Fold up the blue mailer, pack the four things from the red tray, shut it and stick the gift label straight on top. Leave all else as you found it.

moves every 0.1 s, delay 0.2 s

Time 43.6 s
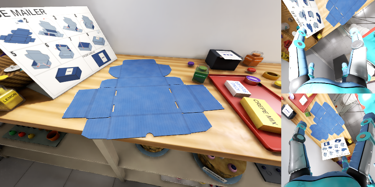C541 R513414309501600503400501501126t500427623i595500610m500572623r405500610e548398257 L427430313500600500600500501126t500573623i573500623m500427623r427500623e391412261 E500541

R511536495t500510499m500490499e546492499 Lt500490500i489500500m500511500r511500500
R514546494499499502500t500507500m500490500e551499505 Lt500493500i489500500m500511500r511500500
R514550494t500505500m500489500e550507511 Lt500495500i489500500m500511500r511500500
R514551494500499501500t500505500m500488500e546514516 Lt500495500i489500500m500511500r511500500
R514551494500499502500t500506500m500489500e541518517 Lt500495500i489500500m500511500r511500500
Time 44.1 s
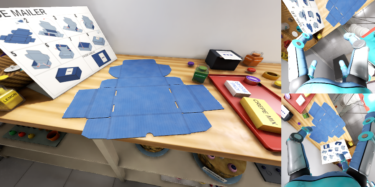C541 R518432307499600502400499500100t500443623i596500608m500556623r404500608e567395256 L427430313500600500600500501099t500557624i556500624m500444624r444500624e391412261 E500541

R514552494t500507500m500489497 Lt500493500i489500500m500511500r511500500
R514552494499499501500t500508500m500488493 Lt500492500i490500500m500510500r510500500
R514551494499499502500t500508500m500488490 Lt500491500i495500500m500505500r505500500
R514551494t500508498m500488490e520512506 Lt500491500i496500500m500504500r504500500
R515551494500499501500t500507496m500491493e516511505 Lt500491500
